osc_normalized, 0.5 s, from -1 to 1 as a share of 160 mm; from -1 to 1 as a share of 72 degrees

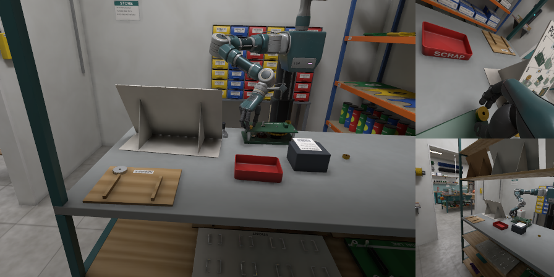R 509 -352 85, 0 1 -100, 61 -79 -1, 32, tips 14 24 124, 23 71 125, 6 71 125, -10 42 59, -21 40 53. Base. Camera 1528 -601 455, -92 5 -39, 5 100 2

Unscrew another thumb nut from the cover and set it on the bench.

[0.001, -0.005, -0.005, 0.000, -0.005, -0.810, 0.29, 0.000, 0.000, 0.000, 0.000, 0.000, 0.000, 0.000, -0.006, 0.006, 0.001, -0.003, 0.019, -0.002, -0.002, 0.008, 0.000, 0.000, 0.000]
